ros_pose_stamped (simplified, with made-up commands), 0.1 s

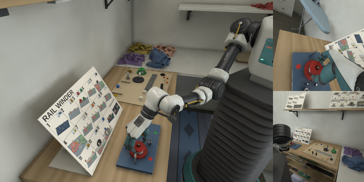R 670 -127 57, 0 -1 -100, 100 9 0, 43, tips 16 15 125, 23 74 125, 6 73 124, -10 43 55, -22 42 51. Base. Camera 936 280 642, -45 -71 -54, -85 53 0
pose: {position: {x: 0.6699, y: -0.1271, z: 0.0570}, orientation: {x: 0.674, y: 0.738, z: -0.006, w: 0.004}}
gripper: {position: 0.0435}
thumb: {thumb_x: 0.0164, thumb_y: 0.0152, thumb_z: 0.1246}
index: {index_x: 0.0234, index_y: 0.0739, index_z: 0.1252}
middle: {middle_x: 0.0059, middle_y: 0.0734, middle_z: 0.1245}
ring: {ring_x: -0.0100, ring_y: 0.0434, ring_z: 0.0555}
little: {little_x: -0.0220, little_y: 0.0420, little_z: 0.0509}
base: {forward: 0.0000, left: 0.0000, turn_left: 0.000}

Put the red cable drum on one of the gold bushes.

pose: {position: {x: 0.6699, y: -0.1272, z: 0.0569}, orientation: {x: 0.674, y: 0.738, z: -0.006, w: 0.004}}
gripper: {position: 0.0356}
thumb: {thumb_x: 0.0164, thumb_y: 0.0142, thumb_z: 0.1245}
index: {index_x: 0.0234, index_y: 0.0729, index_z: 0.1252}
middle: {middle_x: 0.0059, middle_y: 0.0724, middle_z: 0.1245}
ring: {ring_x: -0.0101, ring_y: 0.0436, ring_z: 0.0552}
little: {little_x: -0.0216, little_y: 0.0421, little_z: 0.0510}
base: {forward: 0.0001, left: 0.0002, turn_left: 0.000}
